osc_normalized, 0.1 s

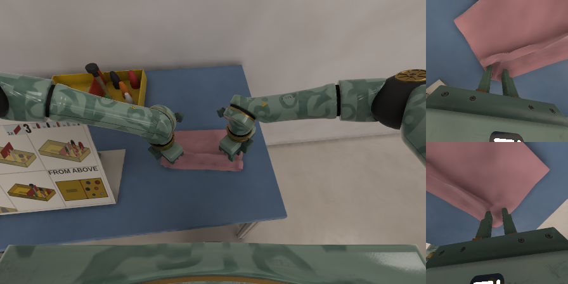R 424 -72 28, -1 0 -100, 72 -69 0, 22. L 417 148 26, 12 7 -99, -65 -75 -13, 22. Base. Head 0 57. Camera 110 0 594, 54 0 -84, 0 -100 0

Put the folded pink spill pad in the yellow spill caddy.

[-0.002, 0.001, 0.040, 0.000, 0.000, 0.000, 0.59, -0.001, 0.000, 0.040, 0.000, 0.000, 0.000, 0.60, 0.000, 0.000, 0.000, 0.000, 0.000]
